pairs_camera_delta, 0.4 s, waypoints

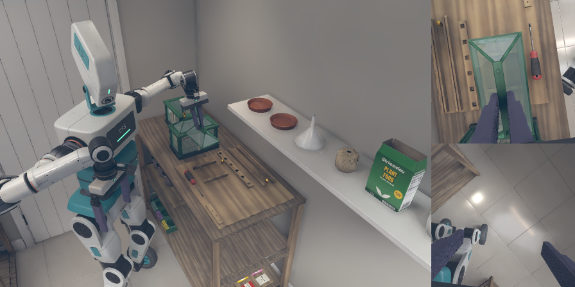R -330 231 1118, 0 83 56, -32 53 -78, 128. L -79 -84 1683, 17 85 50, -87 36 -32, 13. Base. Camera 1159, 0 -83 -56

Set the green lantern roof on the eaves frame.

R: position x=+0 y=+0 z=+0 rotation rx=-0.1 ry=+0.0 rz=+0.0 | L: position x=-53 y=-124 z=+50 rotation rx=-1.7 ry=+0.8 rz=-3.7 grip=-13
